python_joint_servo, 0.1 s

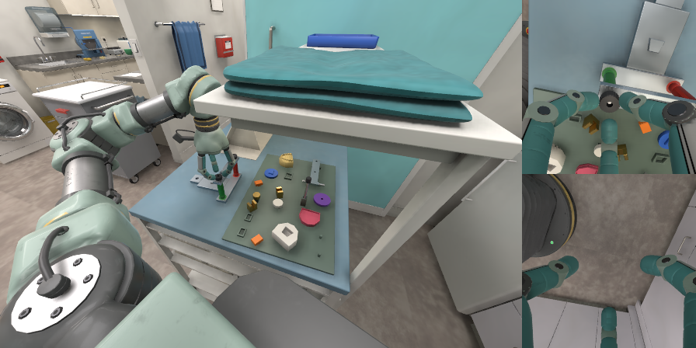R joints 84 102 -77 138 -122 116 -90, 233 -440 57, 0 0 -100, -3 -100 0, 70, tips 0 -43 147, 38 22 147, -37 21 147. L joints 92 76 -70 119 -132 139 52, 365 397 129, 0 0 -100, 50 86 0, 25, tips 0 20 147, 18 -10 146, -18 -10 146. Torso joints 303. Base. Head 34 40. Camera 93 48 477, 63 43 -65, 56 -83 0
right.servo_j([1.474, 1.789, -1.338, 2.416, -2.130, 2.023, -1.577])
right.gripper.move(0.070)
right.move_thumb(0.000, -0.043, 0.147)
right.move_index(0.038, 0.022, 0.147)
right.move_middle(-0.037, 0.021, 0.147)
left.servo_j([1.608, 1.318, -1.227, 2.079, -2.303, 2.429, 0.909])
left.gripper.move(0.025)
left.move_thumb(0.000, 0.020, 0.147)
left.move_index(0.018, -0.010, 0.146)
left.move_middle(-0.018, -0.010, 0.146)
torso.move(0.303)
base.move(0.000, 0.000, 0.000)
head.move(0.599, 0.699)

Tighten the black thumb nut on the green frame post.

right.move_index(0.037, 0.022, 0.146)
right.move_middle(-0.037, 0.022, 0.147)
left.servo_j([1.529, 1.310, -1.132, 2.077, -2.353, 2.484, 1.483])
left.move_thumb(0.000, 0.021, 0.147)
left.move_index(0.017, -0.010, 0.146)
